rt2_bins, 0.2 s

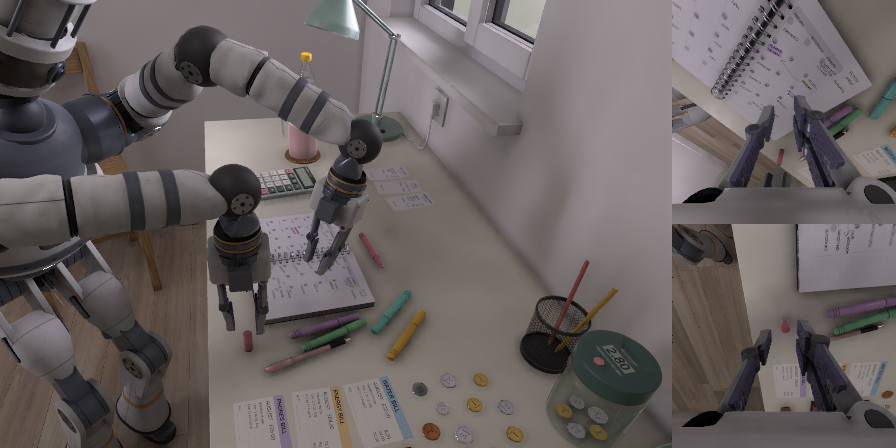R 478 36 77, -1 -1 -100, 74 68 -1, 32. L 495 217 82, -18 -19 -97, 98 3 -19, 24. Camera 847 -333 635, -41 70 -59, 85 53 4

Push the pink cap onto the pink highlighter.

0 128 129 128 128 128 128 188 131 170 123 144 121 180 204
